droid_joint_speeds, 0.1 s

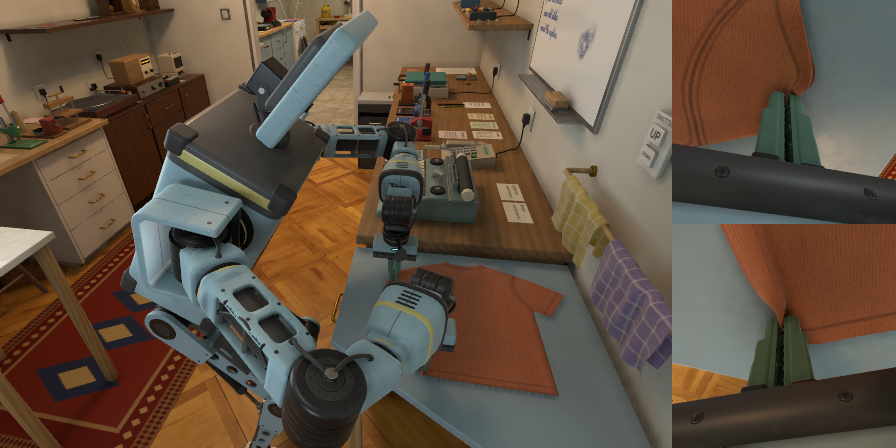R joints 111 43 -93 110 78 -83 -21, 476 -183 755, 1 0 -100, 100 0 1, 3. L joints 116 30 -101 120 78 -80 1, 398 90 757, 0 -1 -100, -100 1 0, 3. Torso joints 330. Base. Camera 424 -732 1459, -18 82 -55, 98 19 -4

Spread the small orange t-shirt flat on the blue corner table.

[0.08, -0.02, 0.04, -0.01, 0.08, -0.06, 0.00, 0.97, 0.24, 0.00, 0.01, 0.00, 0.24, 0.00, -0.04, 1.00, -0.007, 0.000, 0.000, 0.00]
